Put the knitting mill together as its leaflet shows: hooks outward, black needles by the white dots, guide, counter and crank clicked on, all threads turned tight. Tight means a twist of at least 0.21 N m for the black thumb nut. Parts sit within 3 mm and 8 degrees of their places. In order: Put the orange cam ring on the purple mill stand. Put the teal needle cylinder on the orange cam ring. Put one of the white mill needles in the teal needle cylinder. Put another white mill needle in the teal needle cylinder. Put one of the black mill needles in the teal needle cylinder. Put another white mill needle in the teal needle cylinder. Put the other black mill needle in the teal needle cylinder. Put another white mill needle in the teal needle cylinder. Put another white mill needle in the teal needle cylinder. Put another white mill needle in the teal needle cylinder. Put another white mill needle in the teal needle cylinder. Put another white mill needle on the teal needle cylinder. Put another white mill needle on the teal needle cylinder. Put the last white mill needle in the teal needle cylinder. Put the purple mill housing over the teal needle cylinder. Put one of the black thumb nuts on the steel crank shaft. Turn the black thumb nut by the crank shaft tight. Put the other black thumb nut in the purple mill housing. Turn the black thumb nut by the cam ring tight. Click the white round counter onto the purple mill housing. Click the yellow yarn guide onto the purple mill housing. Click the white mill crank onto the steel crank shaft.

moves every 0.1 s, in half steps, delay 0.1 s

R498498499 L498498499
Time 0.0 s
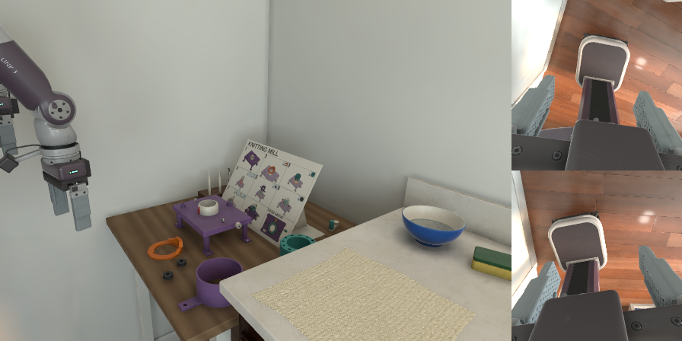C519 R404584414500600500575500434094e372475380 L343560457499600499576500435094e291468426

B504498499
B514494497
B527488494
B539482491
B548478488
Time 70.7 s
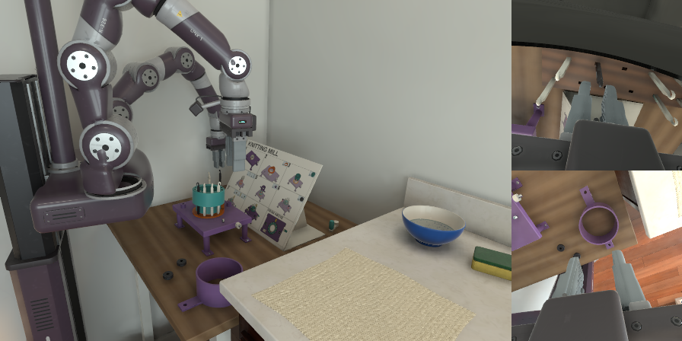C519 R488565446500600500537500407037e431469434 L460618604500600500581500558016e431506570

L501500498501498498500
hold
hold
hold
L498510499499502502500
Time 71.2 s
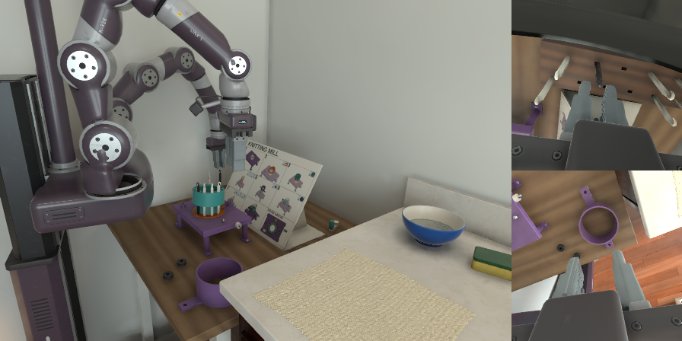C519 R488565446500600500537500407037e431469434 L460618604500600500580500560016e431506570

L500522500498502504500
L500534500498502504500
L500538500499502502500
L498534499
L498524499
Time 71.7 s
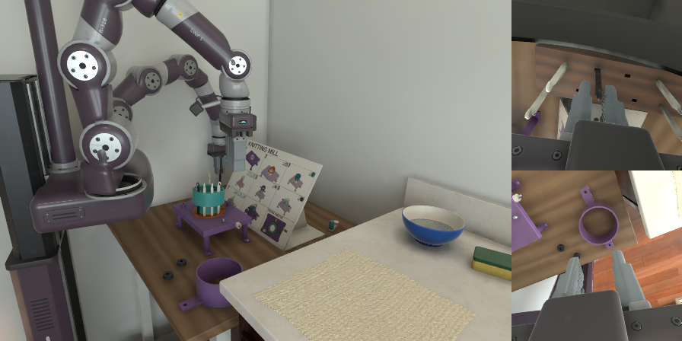C519 R488565446500600500537500407037e431469434 L460626604498600498581503558016e433512572

L498512499
L498502499
hold
hold
L499498497500500500484
hold
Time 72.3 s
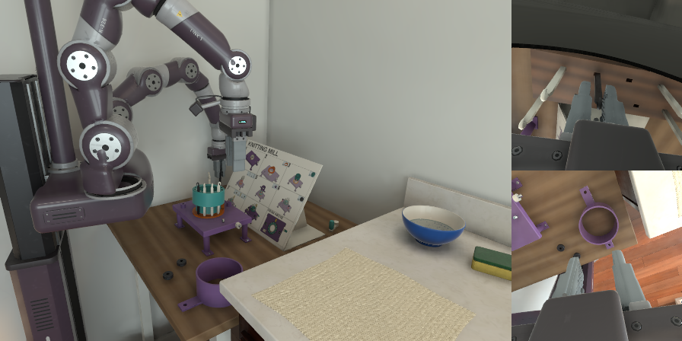C519 R488565446500600500537500407037e431469434 L460629604498600498581503558016e434515573

hold
hold
L498494499
L498476499
L497454496500504500500
L498436487500520500500
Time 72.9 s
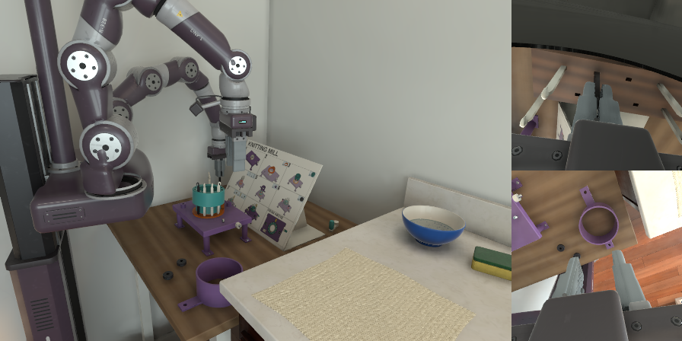C519 R488565446499600500537500407037e431469434 L460627604498600498581503558007e433513573

L496426478500538500500
L494432465499562502500
L492442455499584502500
L493450453499594502500
L492454451499596502500
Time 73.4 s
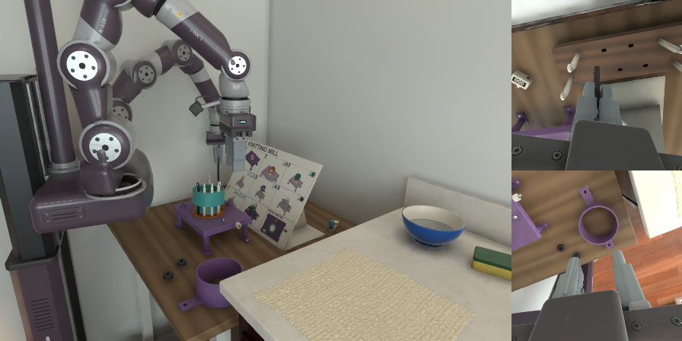C519 R487565445499600500537500407037e431469434 L459610598498600500599502516007e429499565

L492454451497596501500
L490454450496596503500
L491458448498596504500
L492462446499596502500
L491466443497596501500
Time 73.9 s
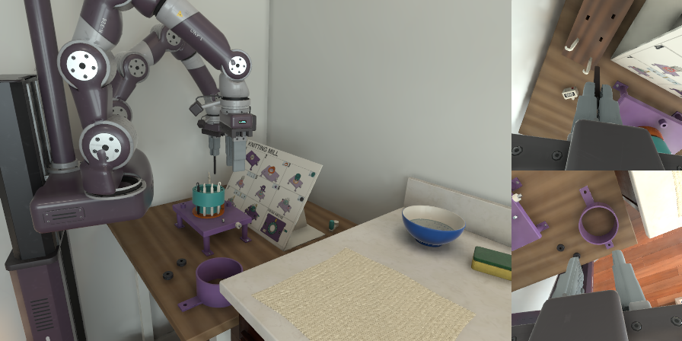C519 R488565445499600500537500407037e431469434 L457598585498600501574502433007e425487554

L490470443497596501500
L491476441497598501500
L491482439497596501500
L491486436499596502500
L489488435500596500500
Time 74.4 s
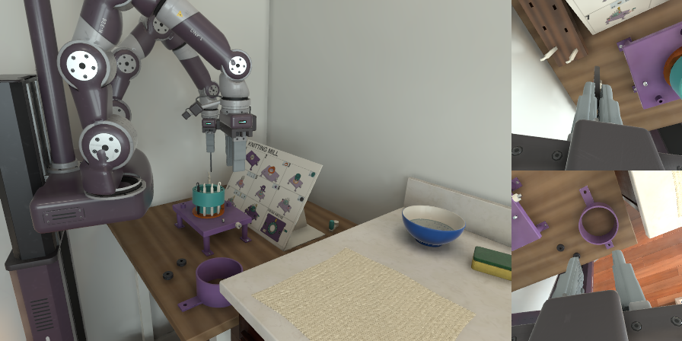C519 R488565445499600500537500407037e431469434 L455591569499600501494501400007e419479543

L490490434497598501500
L490492434497596501500
L490492434497596501500
Re500502500 L488492433497596501500e491484470
L488494433497596501500
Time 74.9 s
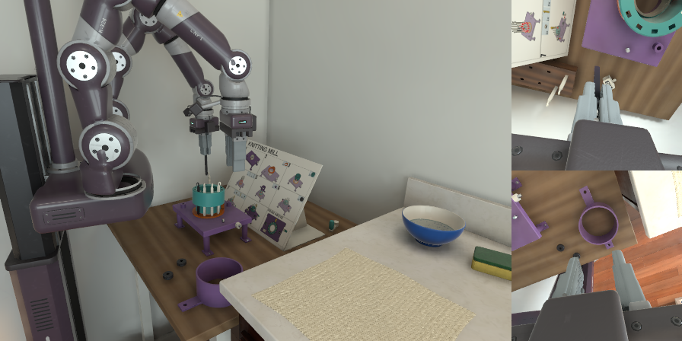C519 R488565445499600500537500407037e431469434 L453588552500600501418501443007e415475533

L491494432497596501500
L490494434497596501500
L488492433497596501500
L488492433497596501500
L490494434497596501500
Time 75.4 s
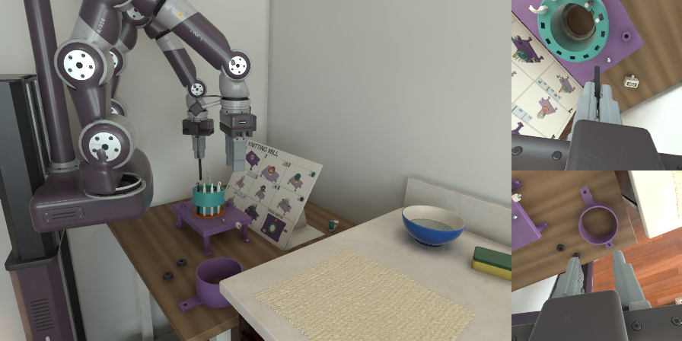C519 R488565445499600500537500407037e431470434 L450587534500600501404499529007e411472525

L491496436497594501500
L490500438497588501500
L491508452497568501500
L493512469497544501500
L499510486498522499500
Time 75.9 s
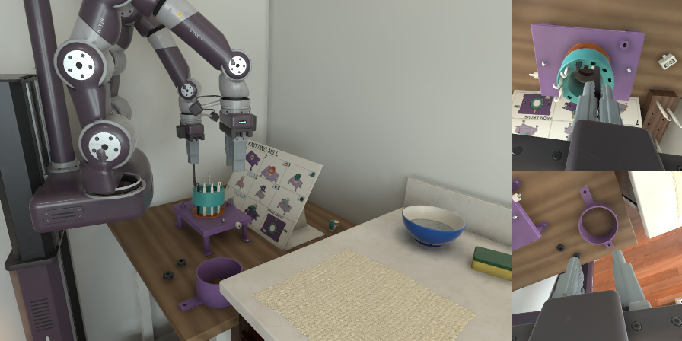C519 R487565445500600500537500407037e431470434 L448587518499600501455499589007e409471519

L500504496
hold
hold
hold
L497502501
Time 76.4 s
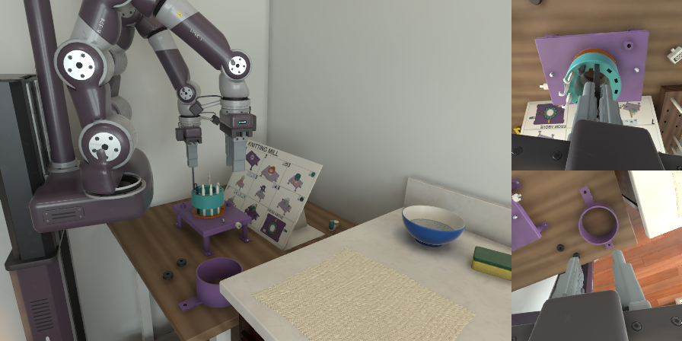C519 R488565445500600500537500407037e431470434 L448588517499600500464500593007e410472518

L497510501
L500522500
L500532500
L500546500
L499558502
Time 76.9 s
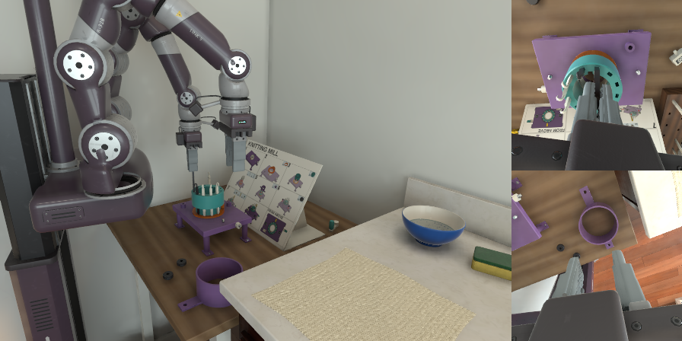C519 R487565445500600500537500407037e431470434 L448593517499600500464500593007e415474518

L497558501
L498550499
L498536499
L497522501
L497510501
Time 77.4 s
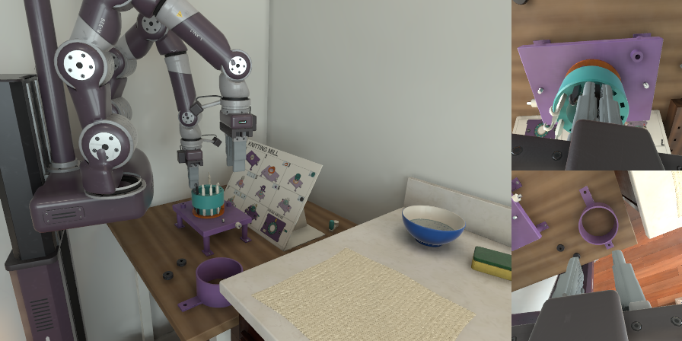C519 R488565445500600500537500407037e431470434 L448607517499600500464500593007e428482517

hold
hold
hold
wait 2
L499500502
hold
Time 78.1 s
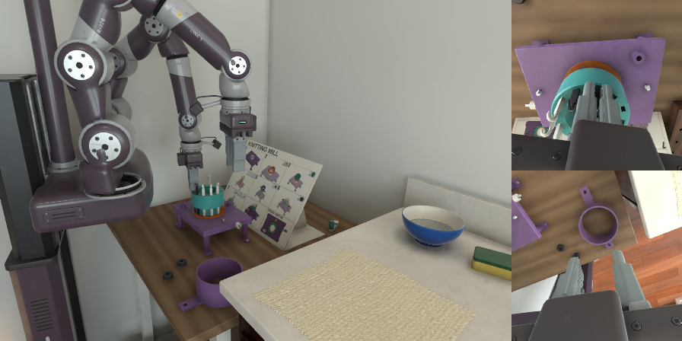C519 R488565445499600500537500407037e431470434 L448608517500600500464500593007e429483517

hold
L497500501500500500510
L497500501500500500506
hold
L500498500
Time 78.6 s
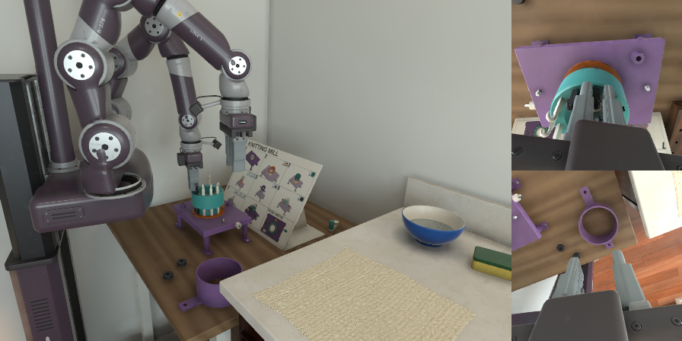C519 R488565445499600500537500407037e431470434 L447608517499600500464500593013e429483518

L500494500
L498478499
L497460501500496500500
L497444510500484500500
L499440524500468500500
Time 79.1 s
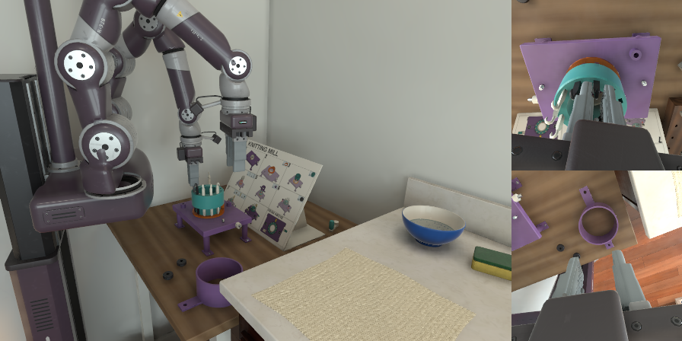C519 R488565445499600500537500407037e431470434 L448602517499600500461500592013e425480518

L503462551500446500500
L504494579500430500500
L506520600502422501500
L505536611502418501500
L504542613502420501500
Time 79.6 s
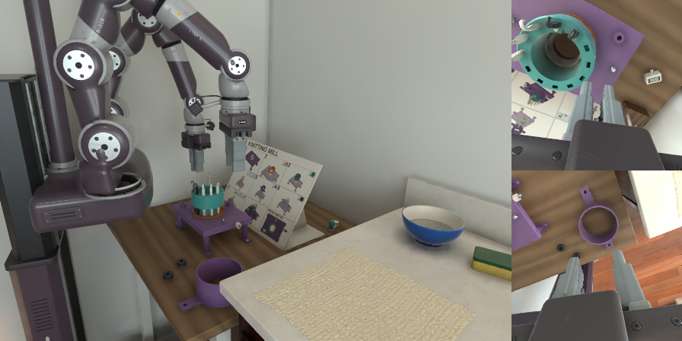C519 R487565445500600500537500407037e431470434 L449599536500600499417500556013e420477527

L504544613502420501500
L503544615504420500500
L503542615504420500500
L504542613503420499500
L503542610503422499500
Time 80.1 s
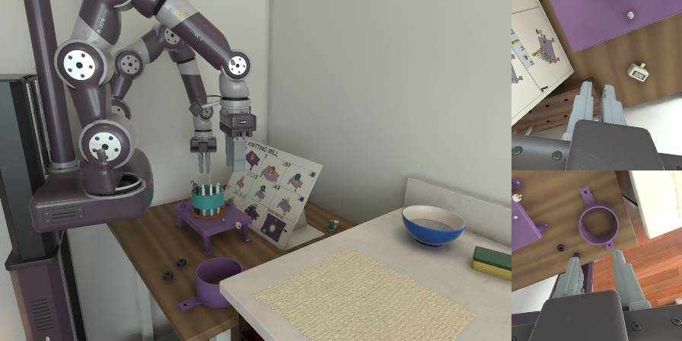C519 R488565445500600500537500407037e431470434 L450610565500600499401500485013e427487547

L502536596504432500500
L501528575504448500500
L498516542503470499500
hold
L500498500502498501500
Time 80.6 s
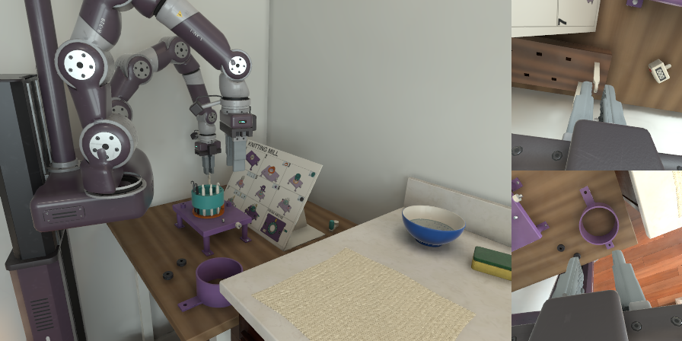C519 R488565446500600500537500407037e431470434 L451618585500600499419500442013e429498562

hold
L498500499
L498502499500500500504
L498512499
L498522499501500498500
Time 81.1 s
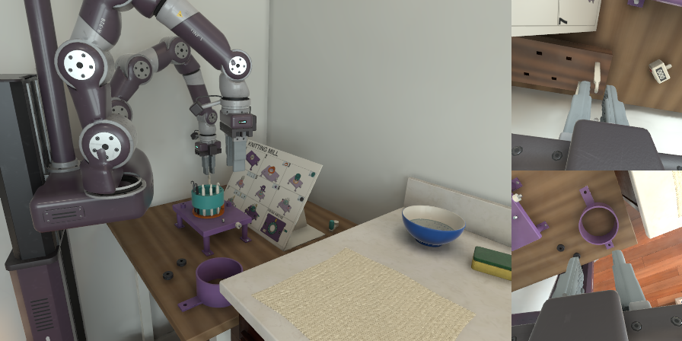C519 R488565446499600500537500407037e431470434 L451618585500600500419499442017e429498562

L499532497
L499536497
L498534499
L498524499
L498512499
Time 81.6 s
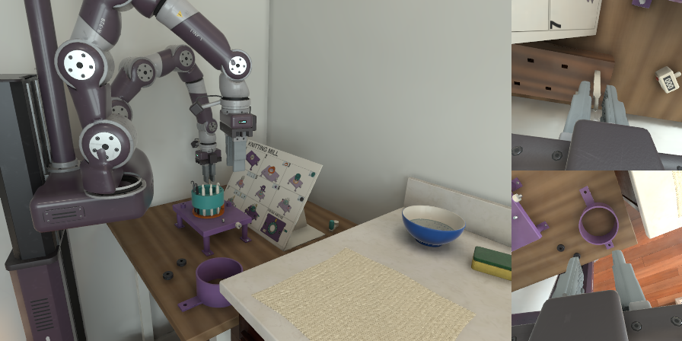C519 R488565446500600500537500407037e431470434 L451627584500600500419500442017e432505565

hold
hold
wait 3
L499498497
hold
hold
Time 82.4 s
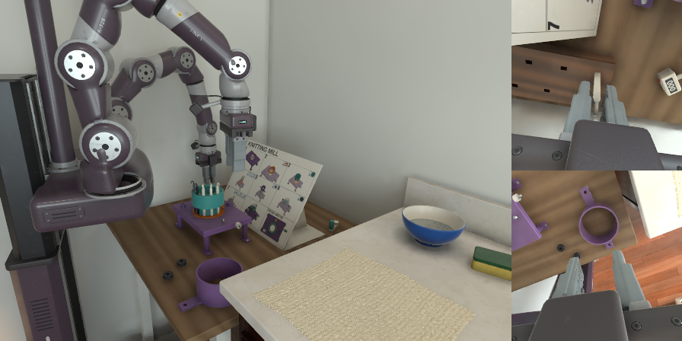C519 R488565446499600500537500407037e431470434 L451628584500600500419500442017e432506565

hold
L500498500500500500483
hold
hold
hold
L499486497
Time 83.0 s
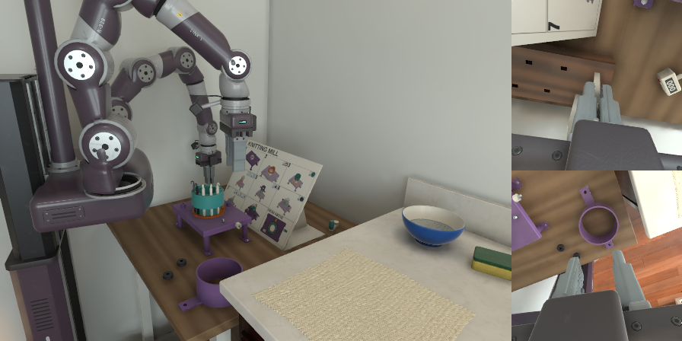C519 R488565445499600500537500407037e431470434 L451628584500600500419500442007e433506565

L499466497
L497442492500496500500
L496420482500490500500
L495408463500484500500
L495404445500474500500
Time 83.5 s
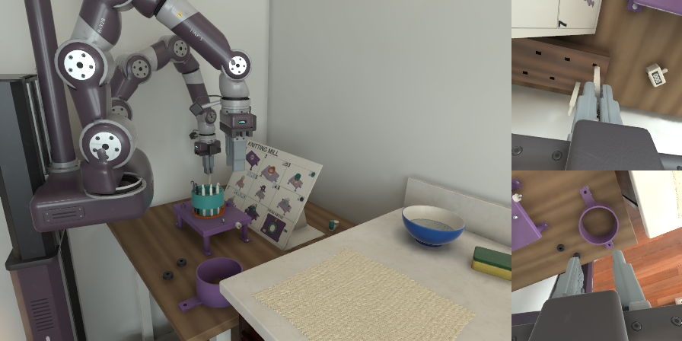C519 R488565446499600500537500407037e431470434 L451615582501600501422501438007e429497560

L495408427499466502500
L494412413497462501500
L492426403497462501500
L490444391497462501500
L489462383496462500500
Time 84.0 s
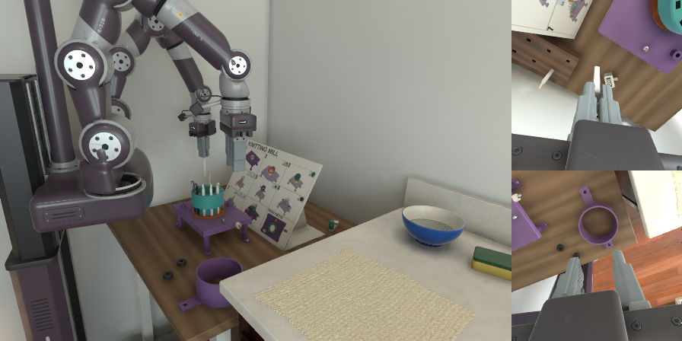C519 R488565445499600500537500407037e431470434 L450592560500600502446502416007e417478540

L489474379496462500500
L492482378496462500500
L490488382496464500500
L490496402496470500500
L493506431496480500500
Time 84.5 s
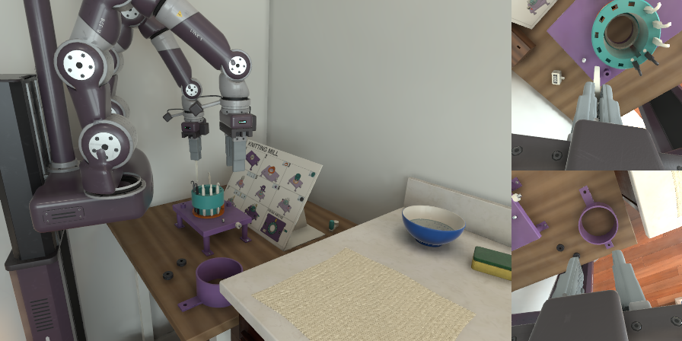C519 R488565445499600500537500407037e431470434 L448587530500600502477502403007e409472524

L495510461496488500500
L497506485
hold
hold
hold
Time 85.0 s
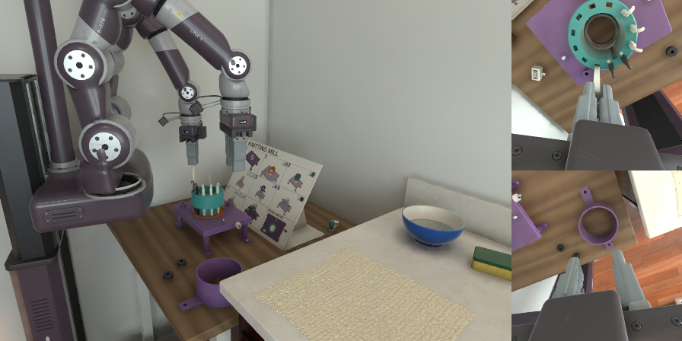C519 R488565445500600500537500407037e431470434 L447588522500600500485500401007e409472520

hold
L500504500
L500510500
L500520500500498500500
L500532500
L500548500
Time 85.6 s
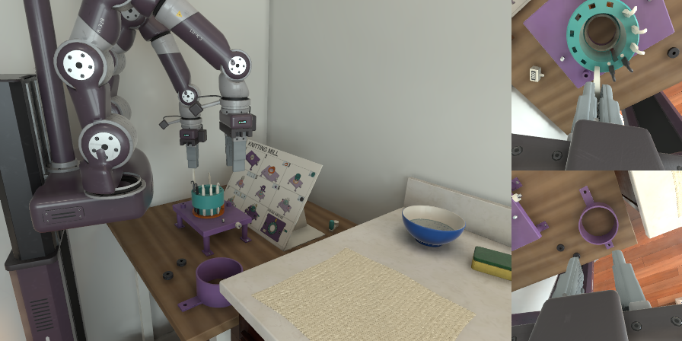C519 R487565445500600500537500407037e431470434 L447592522499600500486500401007e412473520

L498558499
L498558499
L498550499
L498536499
L498522499
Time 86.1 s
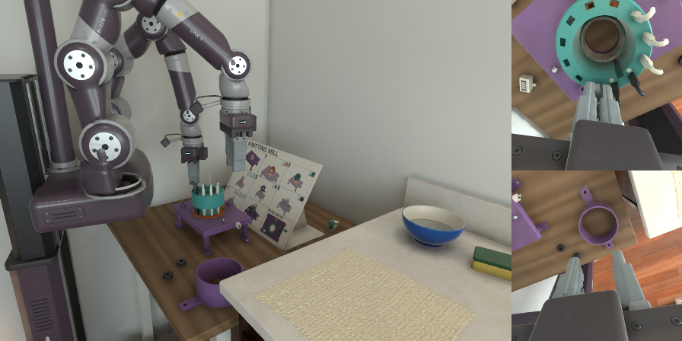C519 R488565445500600500537500407037e431470434 L447606522499600500486500401007e425481521

L498510499
hold
hold
L500502500498500499510
L500502500500500500506
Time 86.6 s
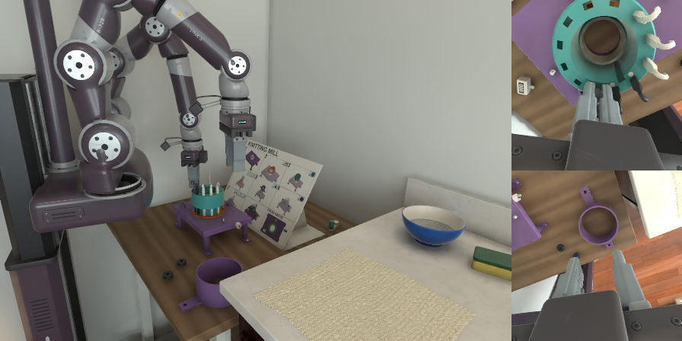C519 R487565445500600500537500407037e431470434 L447608522500600500486500401007e428483521

hold
L498498499
L497484501
L497464501
L497446505498488499500
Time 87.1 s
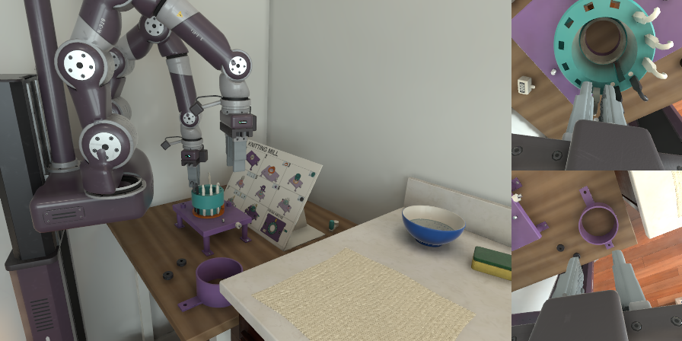C519 R488565445499600500537500407037e431470434 L447606523500600501486501401013e427483521

L498436517498466499500
L500452543499442502500
L501484575499418502500
L503512601502404501500
L503530615502398501500
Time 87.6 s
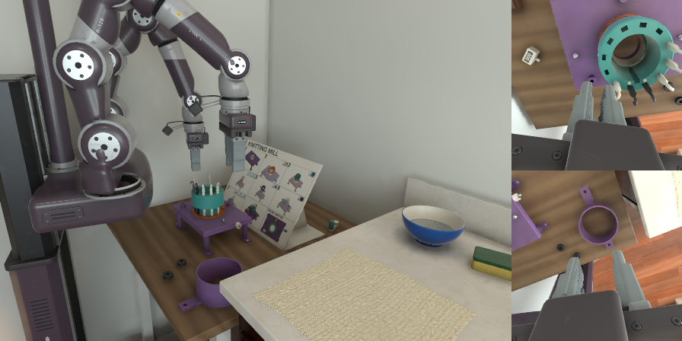C519 R487565445500600500537500407037e431470434 L448596534500600499535499406013e417476526

L502540621502398501500
L501542623502398501500
L500542624503396499500
L500542624504398500500
L500542624504398502500
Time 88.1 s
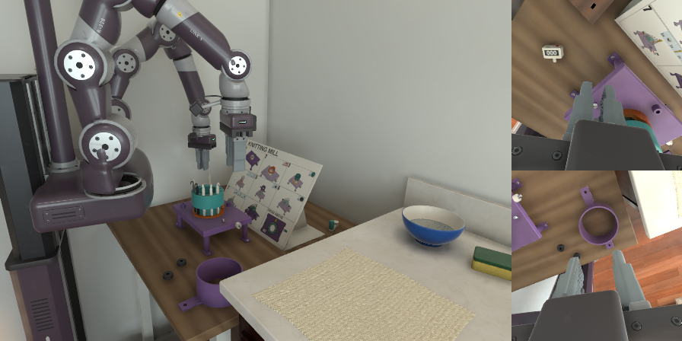C519 R488565445500600500537500407037e431470434 L449607566500600499597500474013e424485546

L501542623503398499500
L499538613503404499500
L498532594504420500500
L500520565504446500500
L499508529503476499500
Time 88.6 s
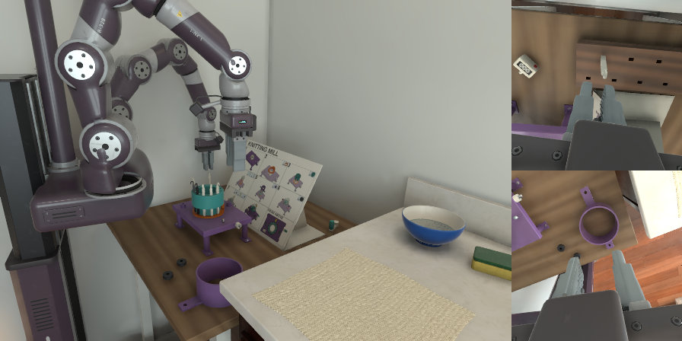C519 R488565446500600500537500407037e431470434 L449617595500600499584501554013e426499566

hold
hold
hold
L499512497502500501504
L502526496
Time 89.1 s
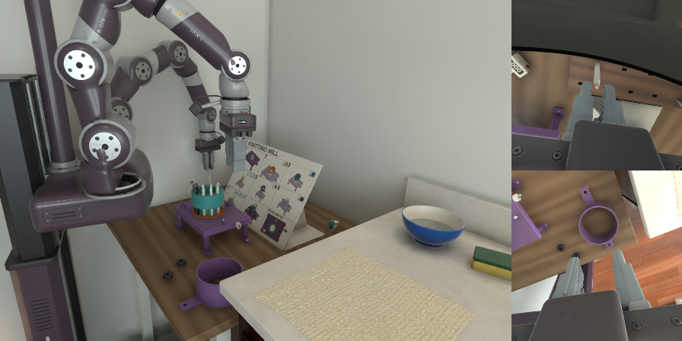C519 R488565445500600500537500407037e431470434 L449618597500600500581500558013e426501568

L502534496
L499538497
L498532499501500498500
L496526498
L498512499
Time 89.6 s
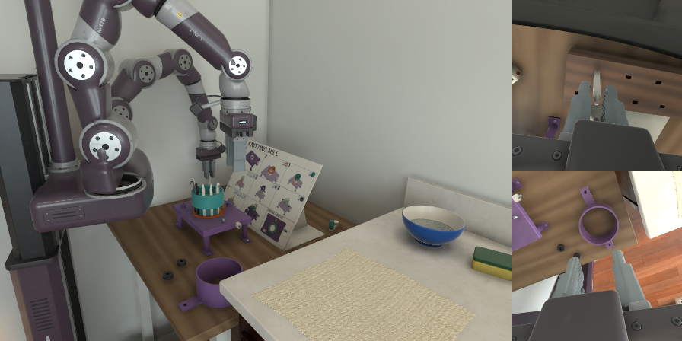C519 R488565446500600500537500407037e431470434 L450627596500600500581500558017e429508570

hold
hold
hold
L498498499500500500483
hold
hold
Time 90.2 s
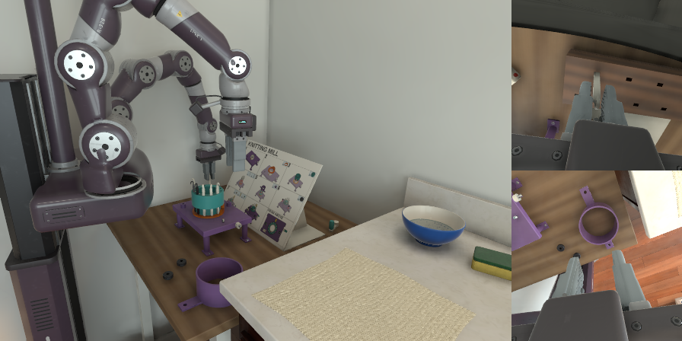C519 R488565445500600500537500407037e431470434 L450629596500600500581500558007e429509571

hold
L499496497
L499478497
L498456495
L499438481500502500500
L502430462500504500500
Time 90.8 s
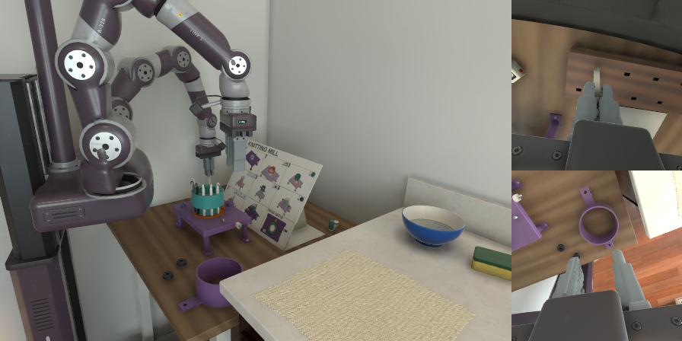C519 R488565446499600500537500407037e431470434 L450622596500600501581499558007e428505569

L504432432499506502500
L506438406499510502500
L507444393497512501500
L505448387497512501500
L505450387497512501500
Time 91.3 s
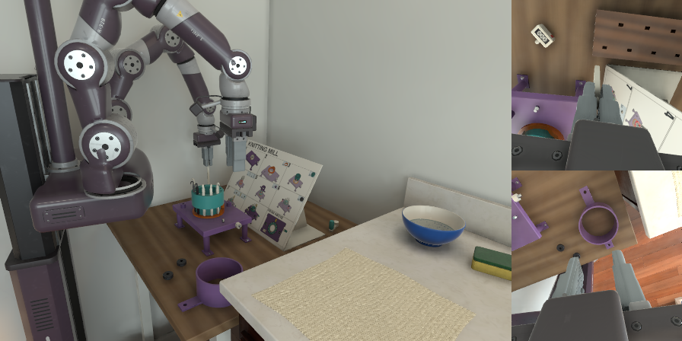C519 R488565445499600500537500407037e431470434 L452606575500600502586499551007e425489553

L505448387497512501500
L507448388496512500500
L507450388496510500500
L505454392497510501500
L503460400497510501500
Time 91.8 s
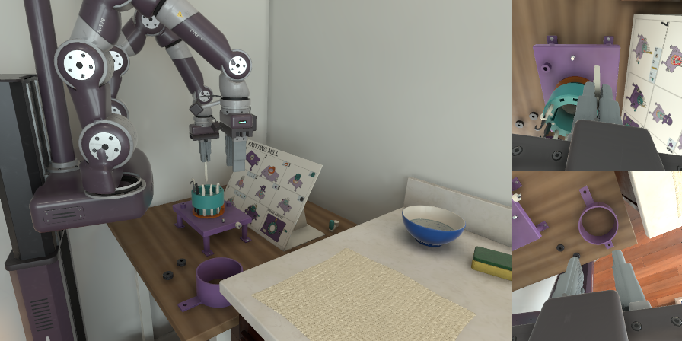C519 R488565445499600500537500407037e431470434 L454592545500600502591499542007e418477532

L502476424496508503500
L501494451495506502500
L501502476
hold
L498500499500500500500
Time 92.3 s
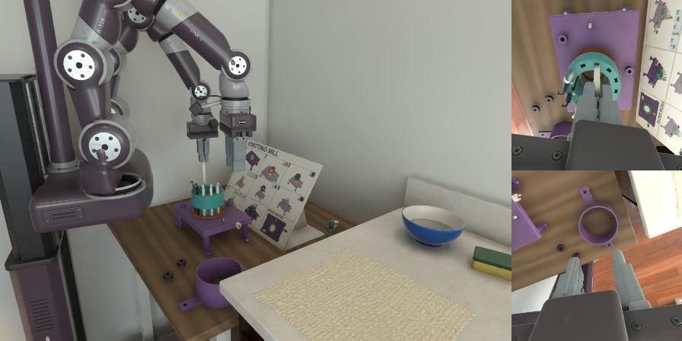C519 R488565445499600500537500407037e431470434 L455588531499600500593501537007e414474524

hold
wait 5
L497500501
hold
hold
hold
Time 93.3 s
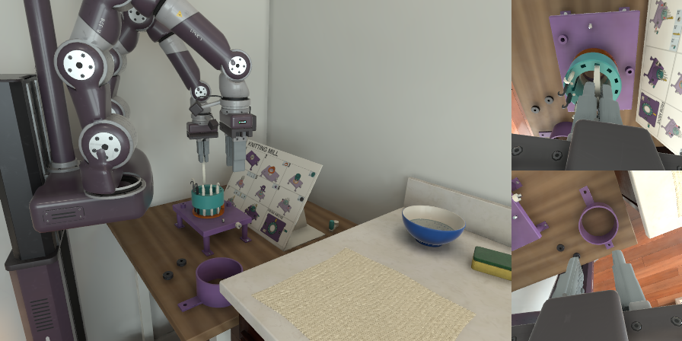C519 R488565445500600500537500407037e431470434 L454588531499600501593501537007e414474524

L499502502498500499500
L499508502
L497520501
L498534499
L500548500498500499500
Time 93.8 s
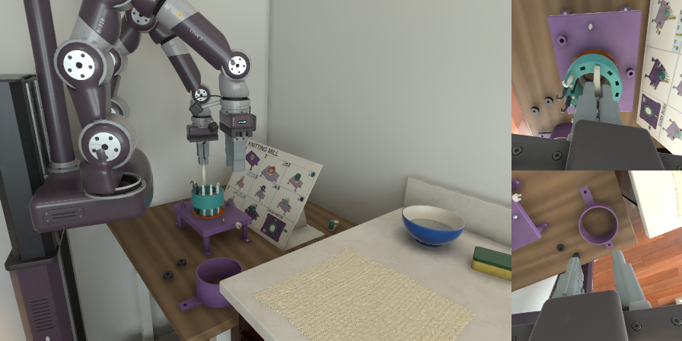C519 R487565445500600500537500407037e431470434 L454592531499600500593501537007e416475525

L500558500
L499556502
L498548499
L498534499
L498520499
